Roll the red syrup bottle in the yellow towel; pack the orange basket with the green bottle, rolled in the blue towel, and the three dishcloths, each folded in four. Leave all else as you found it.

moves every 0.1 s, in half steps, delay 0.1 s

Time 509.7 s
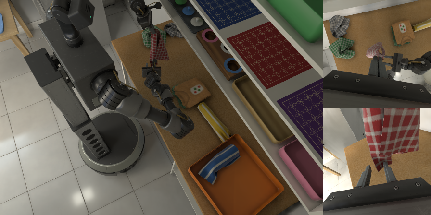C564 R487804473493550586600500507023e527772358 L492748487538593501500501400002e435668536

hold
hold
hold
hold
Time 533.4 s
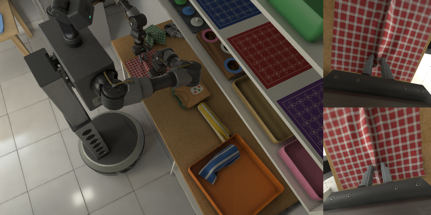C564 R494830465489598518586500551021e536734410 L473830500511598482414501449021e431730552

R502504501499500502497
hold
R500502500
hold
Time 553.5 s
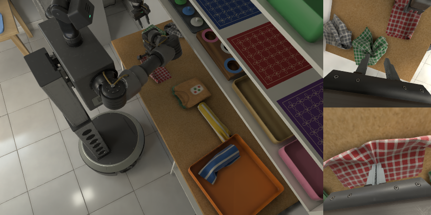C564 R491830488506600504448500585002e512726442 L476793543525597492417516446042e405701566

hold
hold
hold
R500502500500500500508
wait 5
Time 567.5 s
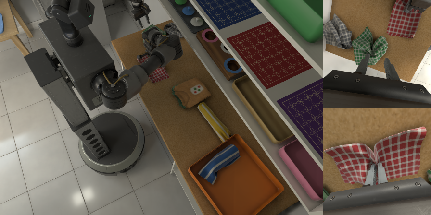C564 R492827488506600504448500586007e513724441 L477793543525597491417516446042e405701566

R500454500504500495500
R501454498503500492500
R502454497503500492500
R502452497502500494500
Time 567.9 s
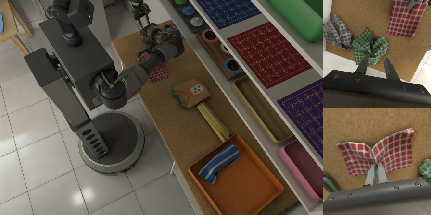C564 R492819488510599506448500586007e514719441 L477793543525597491417516446042e405701566

R504452495503502492500
R500454493505502494500
R500452493505502494500
R502452491505500494500
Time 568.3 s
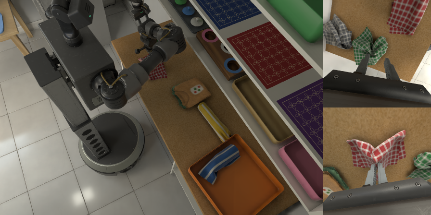C564 R492809486514599509449500586007e515712440 L476793543525597491417516446042e405701566

R500454490503500492500
R500458490502500494500
R499462492502500494500
R500472493
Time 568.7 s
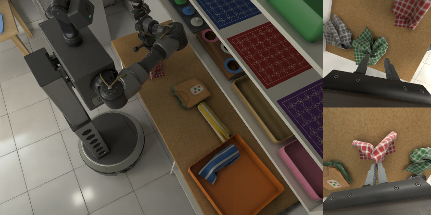C564 R492799485519597512449500586007e516703439 L477793543525597491417516446042e405701566

R502480494502500497500
R502488497
hold
hold
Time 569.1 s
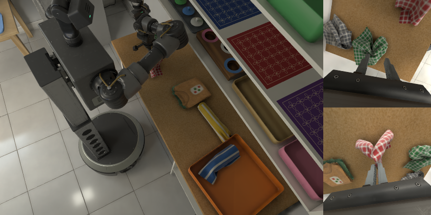C564 R492796484521597513449500586007e516701438 L477793543525597491417516446042e405701566

hold
hold
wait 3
R489502494499502502500e495498504
R477506488e494498505
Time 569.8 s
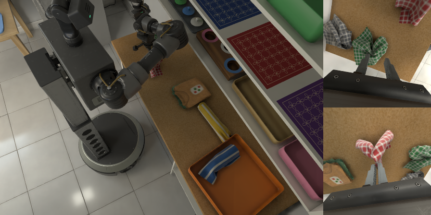C564 R492796484521597512449500586007e516701438 L477793543525597492417516446042e405701566

R464510481498502503500e491506508
R458514476496502505500e489514512
R453524472495502506500e492522511
R452532474496504509500e492524511
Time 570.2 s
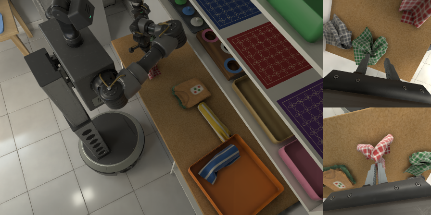C564 R484799479518598510451500587007e514703441 L476793543525597491417516446042e405702566

R454540475496504509500e492534511
R460544477496502509500
R466546479495502506500
R475546484495502506500
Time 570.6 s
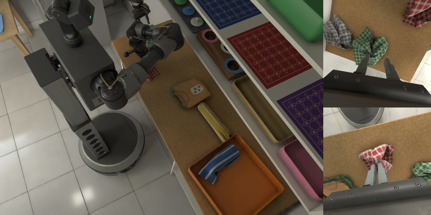C564 R475808475512599507452500588007e512711443 L477793543525597491417516446042e405702566

R481540488
R488530493499500504500
R494516495
hold
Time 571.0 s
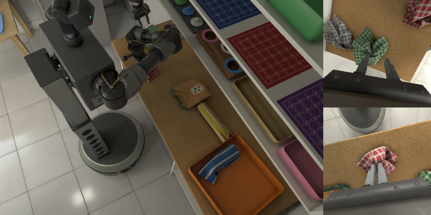C564 R472814473509599505453500588007e512716443 L477793543525597491417516446042e405702566

hold
R500500500
hold
hold
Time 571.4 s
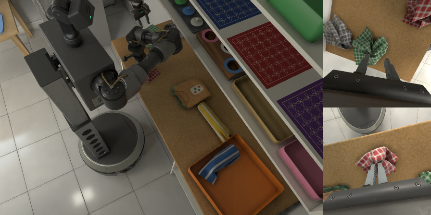C564 R473814473509599505453500588007e512717443 L477793543525597491417516446042e405702566

hold
R500500500500500500523
hold
hold
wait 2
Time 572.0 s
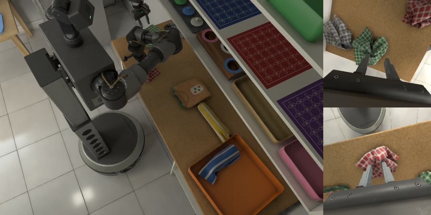C564 R473814473509599505453500588030e512717443 L477793543525597491417516446042e405702566

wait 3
R500490497503506500503 L499500494
R501480496504512501506 L500502487498498499500
R504468495507520500500 L500504480
R504460495510526500506 L499506474496498499500
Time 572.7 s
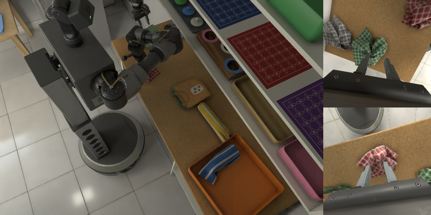C564 R473812473509599507458498591036e513716442 L476793542525596491418516446042e405702566

R503460492512530501500 L498506469
R504466491513534502500e510462490 L498508466494498501500
R507480490511536506500 L500510463494498501500
R507492490510536510500 L502510464494498498500
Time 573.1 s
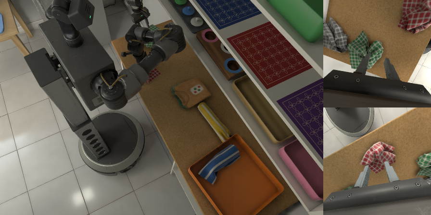C564 R474804471510599513478489597042e515710440 L476795536525596488418515444042e406703566

R510500490506534515500 L501512466494498498500
R517500490506536515500 L501512466494498498500
R520500490506536515500 L502512464494498501500
R522500491506534515500 L502510467494498501500
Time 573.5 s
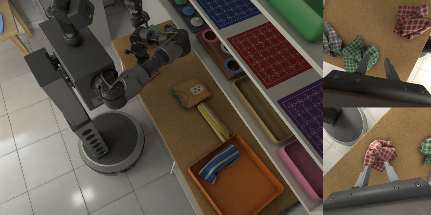C564 R476804469505599516504484599042e521710435 L476797529526595485419513443042e408706565

R525500494506534515500 L502510467496498499500
R526500495508536513500 L501512466494498498500e511510496
R528500496508536513500 L502512464494498498500e515510494
R528498496506534515500 L502512467493498500500e515512494
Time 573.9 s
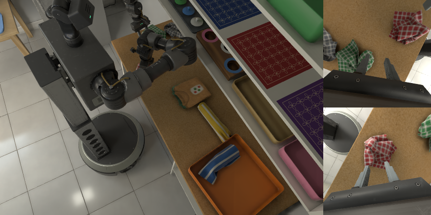C564 R481804468500598521530480593042e528713426 L477800522527595482420511441042e411708565

R530498497506534515500 L504512468
R531500498506536515500 L504514468494498501500
R529500502508536513500e524506458 L504514468494498501500
R527500500508534513500e522508457 L504514468494496501500
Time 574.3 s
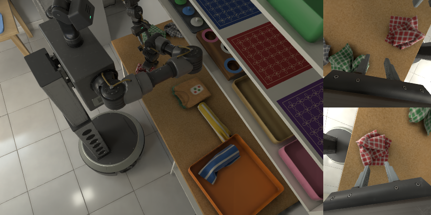C564 R487804468495597526554481582042e535716416 L478802515527594479421509439042e414711564

R523500502506534515500 L502516467496498502500
R523502502504536515500 L502518467496498502500
R523506502502536517500 L506516469496498502500
R523512502501534516500 L504516471495498504500
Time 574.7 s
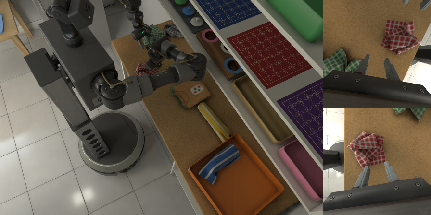C564 R492804468493595531574484566042e539718408 L479805509526594476422506438042e418714562

R522518504501534516500 L504518471495498504500
R522520504501534516500 L504518471494496501500
R519522504501530516500 L504518471494496501500
R519520504502528514500 L504514475496498502500
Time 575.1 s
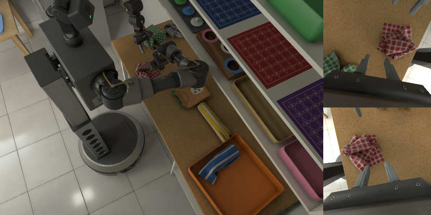C564 R497808469490594533589494546042e541723402 L479809503525593473423502436042e421717560

R515518504502522511500 L504510481
R510512503501516508500 L502508487497500500500
R503506502
L501502498
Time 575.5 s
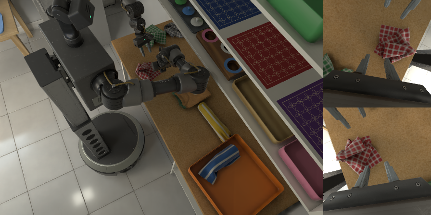C564 R499811470487593535594500533042e542728398 L480811499524593472424500436042e424720559

L500500500
hold
hold
hold
hold
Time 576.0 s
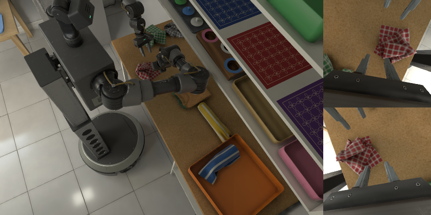C564 R499811470488593535594500533042e542728397 L480811499524593471424500436042e424721559

hold
hold
R495502504498494499500
R491506508497484498497
R488520513495472496500
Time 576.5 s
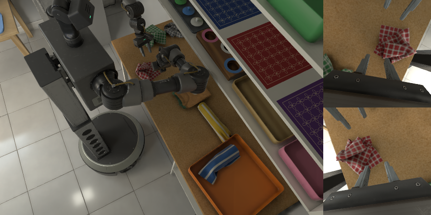C564 R498812470487593534593500537042e541728399 L480811499524593471424500436042e424721559

R488534513492466497500e486508535
R488552509492462497500e484516535
R494560505495464496500e483520532
R497564500497476498500e484532521
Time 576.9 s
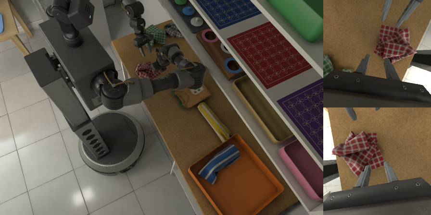C564 R496821473481595526581500559039e538731406 L480811500524593471424500436042e424721559

R498558499
R500536500
hold
R500500500
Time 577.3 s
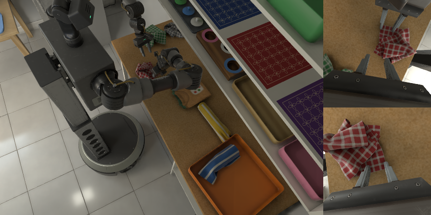C564 R496829473481595524578500563039e536736407 L480811499524593471424500436042e424721559

hold
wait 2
R500502500
hold
hold
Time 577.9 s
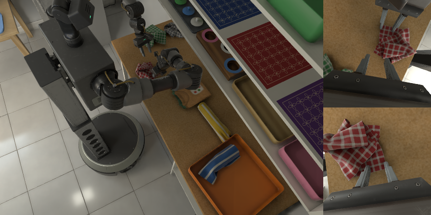C564 R496829473481595524578500563039e536737407 L480811499524593471424500436042e424721559

R500502500500500500493
hold
R497502500500500500493
R497502500500500500497
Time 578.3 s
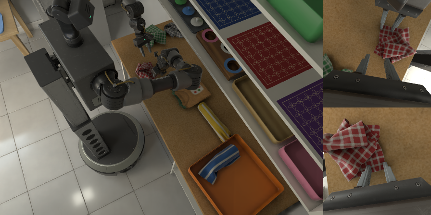C564 R496829473481595524578500562033e536737407 L480811499524593471424500436042e424721559

hold
R500502500
hold
R500504500
R500504500500500500496
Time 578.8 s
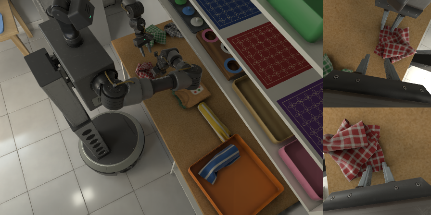C564 R496829473481595524578500563030e536737407 L480811499524593471424500436042e424721559

hold
hold
hold
R500502500500500500494
hold
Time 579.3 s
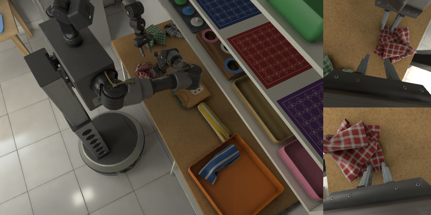C564 R496829473481595524578500563020e536737407 L480811499524593471424500436042e424721559

R500504500500500500497
hold
R500502500500500500496
hold
